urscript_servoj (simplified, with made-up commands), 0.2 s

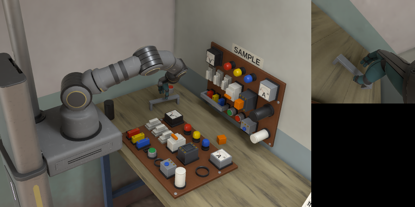R joints 24 66 46 82 -8 36 -77, 532 166 70, -1 0 -100, 17 99 0, 39, tips 12 13 104, 18 65 105, 4 65 105. Torso joints 594. Base. Camera -361 -1138 1081, 45 70 -56, 84 -54 0
servoj([0.4162, 1.1575, 0.8051, 1.4240, -0.1360, 0.6313, -1.3394])
rq_move(131)
set_thumb([0.012, 0.013, 0.104])
set_index([0.018, 0.065, 0.105])
set_middle([0.004, 0.065, 0.105])
set_torso([0.594])
set_base([0.000, 0.000, 0.0000])

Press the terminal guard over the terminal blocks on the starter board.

servoj([0.4062, 1.1731, 0.7963, 1.4112, -0.1405, 0.6176, -1.3407])
set_thumb([0.013, 0.013, 0.104])
set_index([0.019, 0.066, 0.105])
